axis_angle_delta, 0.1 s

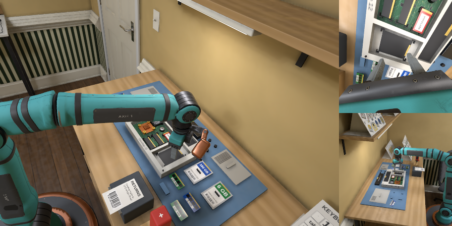R 580 -346 84, 0 1 -100, 96 30 0, 62. Base. Camera 134 -617 743, 60 44 -67, 65 -75 8

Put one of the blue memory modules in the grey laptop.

position: -4.0 -6.2 0.0; rotation: -0.02 -0.01 1.00 22.0; gripper: 6.6
base: 0.0 0.0 0.0
